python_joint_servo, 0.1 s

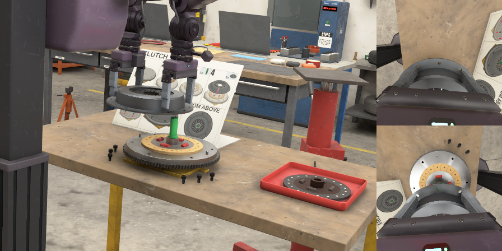R joints 100 31 -113 112 -70 1 80, 413 -102 981, 0 1 -100, -100 0 0, 110. L joints 99 27 -111 110 -72 2 82, 412 85 982, -2 1 -100, 100 0 -2, 110. Torso joints 822. Base. Camera -868 -918 1296, 83 50 -24, 53 -84 9
right.servo_j([1.754, 0.542, -1.978, 1.963, -1.214, 0.025, 1.392])
right.gripper.move(0.110)
left.servo_j([1.727, 0.477, -1.939, 1.921, -1.253, 0.038, 1.424])
left.gripper.move(0.110)
torso.move(0.822)
base.move(0.000, 0.000, 0.000)

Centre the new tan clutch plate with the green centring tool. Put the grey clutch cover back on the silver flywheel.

right.servo_j([1.772, 0.705, -1.991, 2.035, -1.180, 0.018, 1.299])
left.servo_j([1.698, 0.329, -1.878, 1.850, -1.222, 0.040, 1.512])
torso.move(0.824)
